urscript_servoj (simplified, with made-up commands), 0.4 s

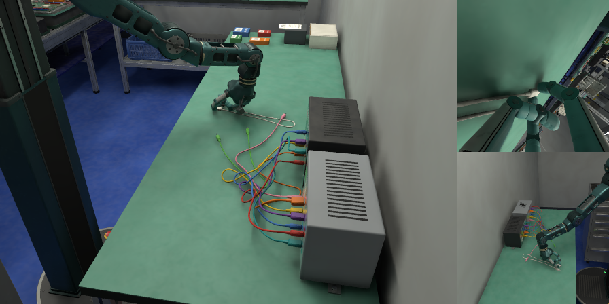R joints -33 45 35 4 -84 -133, 405 309 858, -69 19 -70, -67 19 72, 28, tips 0 30 106, 16 9 153, -16 9 153. Torso joints 730. Base. Camera 660 -893 1488, -15 82 -56, 98 18 -1
servoj([-0.5676, 0.7887, 0.6105, 0.0722, -1.4677, -2.3134])
rq_move(207)
set_thumb([0.000, 0.030, 0.106])
set_index([0.016, 0.009, 0.153])
set_middle([-0.016, 0.009, 0.153])
set_torso([0.730])
set_base([0.000, 0.000, 0.0000])

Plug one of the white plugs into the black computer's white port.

servoj([-0.5678, 0.7918, 0.6008, 0.0713, -1.4617, -2.3136])
rq_move(237)
set_thumb([0.000, 0.029, 0.106])
set_index([0.007, 0.003, 0.149])
set_middle([-0.005, 0.003, 0.149])
set_base([0.000, 0.000, -0.0001])
